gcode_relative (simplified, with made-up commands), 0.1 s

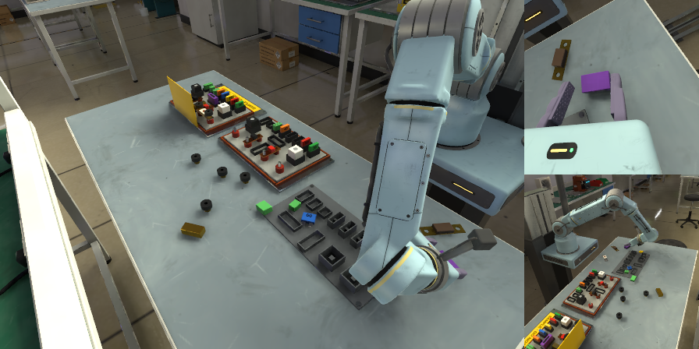R 451 251 39, -80 25 -54, 29 96 1, 58. Base. Camera 871 320 533, -41 -64 -65, -81 58 -6

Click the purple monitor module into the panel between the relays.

G91 G1 X-0.4 Y-0.7 Z-5.9 A-0.2 B0.5 C0.5 S58.1
